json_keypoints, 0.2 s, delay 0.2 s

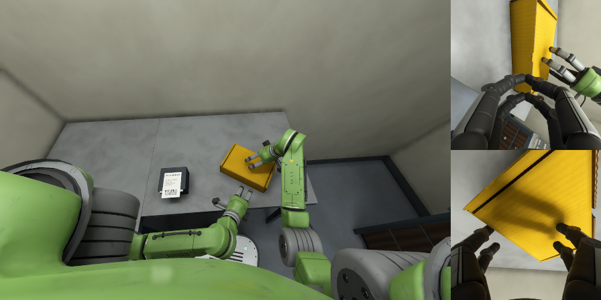R 494 -77 84, 23 30 -93, -65 75 8, 102, tips 18 -60 147, 18 58 145, -18 58 147, -18 -56 147. L 319 -33 96, 79 -26 -56, 53 -17 83, 0, tips 18 4 145, 18 -7 146, -18 -6 146, -18 4 145. Base. Head 10 58. Camera 98 12 760, 52 9 -85, 17 -98 0
{"right": {"points": [467.1, -112.8, 195.1, 534.1, -123.1, 78.8, 454.7, -31.0, 89.0], "thumb": [18.1, -60.0, 146.8], "index": [18.4, 58.0, 145.2], "middle": [-18.4, 57.6, 147.0], "ring": [-18.4, -56.5, 146.9]}, "left": {"points": [224.0, -1.8, 162.6, 323.8, -35.1, 104.1, 313.2, -31.7, 87.5], "thumb": [17.9, 3.8, 145.1], "index": [18.4, -6.8, 146.1], "middle": [-18.4, -6.2, 145.8], "ring": [-18.4, 4.4, 144.8]}, "base": [0.0, 0.0, 0.000], "head": [0.176, 1.011]}

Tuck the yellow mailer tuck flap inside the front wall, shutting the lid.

{"right": {"points": [473.3, -120.1, 210.2, 533.0, -129.5, 90.6, 455.9, -39.5, 104.6], "thumb": [18.2, -58.8, 147.0], "index": [18.4, 56.5, 146.5], "middle": [-18.4, 57.2, 147.1], "ring": [-18.4, -56.1, 146.9]}, "left": {"points": [224.6, -1.7, 162.6, 324.4, -35.0, 104.0, 313.8, -31.5, 87.4], "thumb": [17.9, 6.0, 144.9], "index": [18.4, -5.8, 145.1], "middle": [-18.4, -5.2, 144.7], "ring": [-18.4, 4.6, 144.6]}, "base": [0.0, 0.1, 0.000], "head": [0.174, 1.010]}
